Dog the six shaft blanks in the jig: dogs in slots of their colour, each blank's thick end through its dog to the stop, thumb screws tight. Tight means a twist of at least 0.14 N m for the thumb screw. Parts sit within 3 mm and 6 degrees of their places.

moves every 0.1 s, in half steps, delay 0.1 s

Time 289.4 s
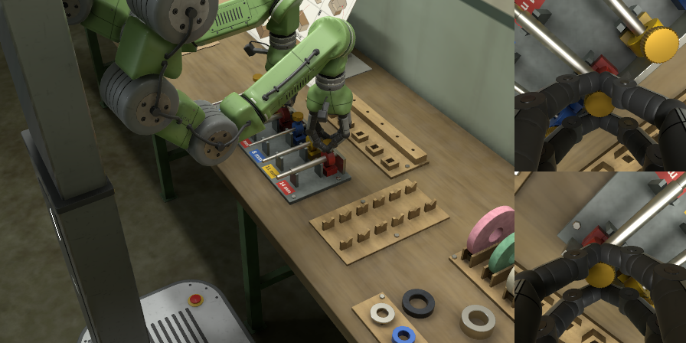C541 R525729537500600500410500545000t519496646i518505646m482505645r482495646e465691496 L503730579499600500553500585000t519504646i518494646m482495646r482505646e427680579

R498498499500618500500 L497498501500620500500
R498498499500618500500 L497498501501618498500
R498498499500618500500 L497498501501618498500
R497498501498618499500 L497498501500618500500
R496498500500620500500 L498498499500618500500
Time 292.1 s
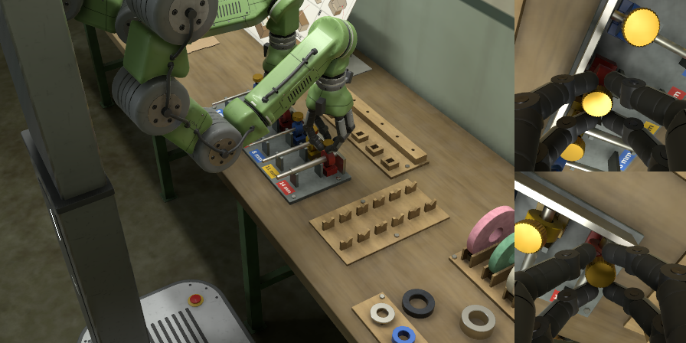C541 R525729537499600500586500448006t518489647i518511647m482511646r482489647e466694497 L502730579499600500440500420006t519511647i518489647m482489647r482511646e426674579

R498500499500492500500 L498500499500492500500i500499500m500499500
R498500499500452500500 L498500499500452500500
R498498499500408500500 L498498499500408500500
R497498501500386500500 L497498501501386498500
R497498501500382500500 L497498501501384498500
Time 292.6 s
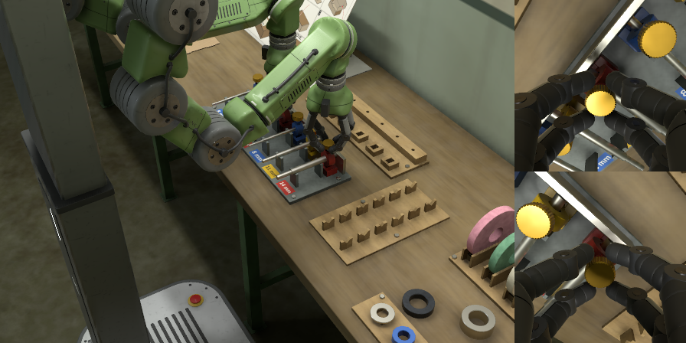C541 R526729537500600500600500490008t518488647i518512647m482512647r482488647e465692497 L502730579499600500480500402008t519512647i518488647m482488647r482512647e426677579

R498500499500382500500 L498500499500382500500
R498500499500382500500 L498498499500382500500
R498498499502384501500 L500498500500382500500
R498498499502382501500 L498498499500382500500
R498500499500382500500 L498500499500382500500
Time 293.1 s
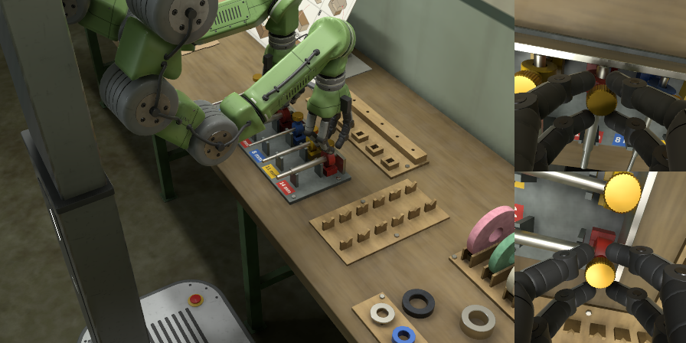C541 R525730537499600500556500583008t518488647i518512647m482512647r482488647e464688496 L503730579500600500577500436008t519512647i518488647m482488647r482512647e427682579

R497500501500382500500 L498500499500382500500
R497498501500382500500 L497500501502382501500
R498498499500382500500 L497498501502382501500
R498498499500382500500 L498498499500382500500
R498498499500382500500 L498498499500382500500
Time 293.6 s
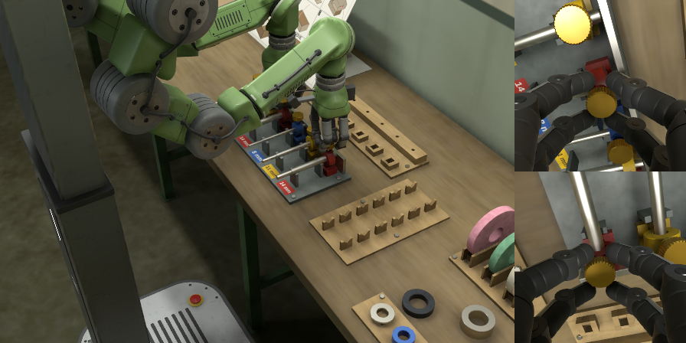C541 R526730537500600500454500589008t518488647i518512647m482512647r482488647e463683495 L502730579500600500593500537008t519512647i518488647m482488647r482512647e428687579

R497498501500382500500 L498500499500382500500
R497498501500382500500 L498500499500382500500
R498500499500382500500e498492499 L498500499500382500500e504506500
R498500499500382500500 L498498499500382500500
R498498499500382500500e497476498 L497500501500382500500
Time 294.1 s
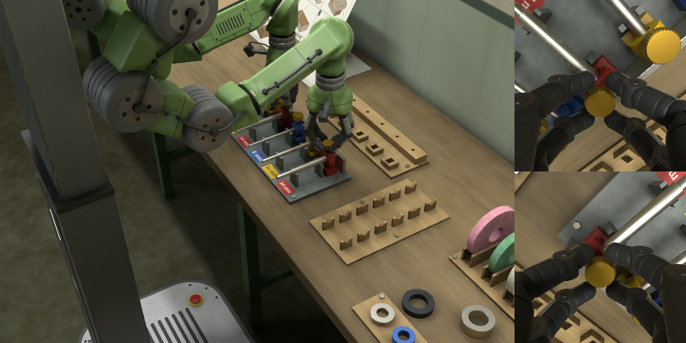C541 R525730537500600500400500501008t518488647i518512647m482512647r482488647e462680495 L502730579500600500512500599008t519512647i518488647m482488647r482512647e429690579

R497498501500382500500 L497500501500382500500
R497498501502382501500e500492500 L497498501500382500500
R498498499502382501500 L498498499500382500500
R498498499500382500500 L498500499500382500500
R498498499500382500500 L500498500500382500500
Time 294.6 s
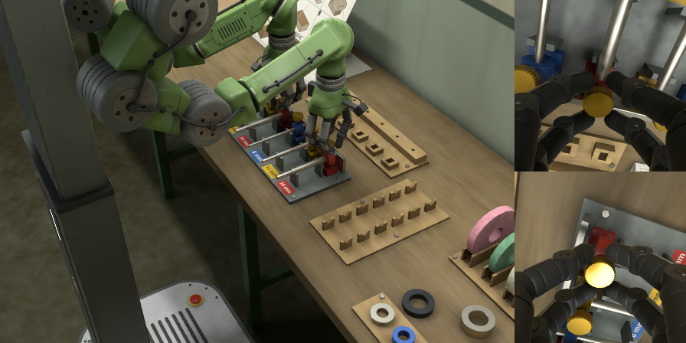C541 R525729537499600500451500413008t518488647i518512647m482512647r482488647e462675494 L502730579500600500418500557008t519512647i518488647m482488647r482512647e431695579

R497500498500382500500 L497500501500384500500
R497498501500382500500 L498498499500382500500
R497500501500382500500e502530504 L498498499500382500500e493476500
R498500499502382501500 L498498499500382500500e494478501
R500498500502382501500e500508500 L497500501500382500500
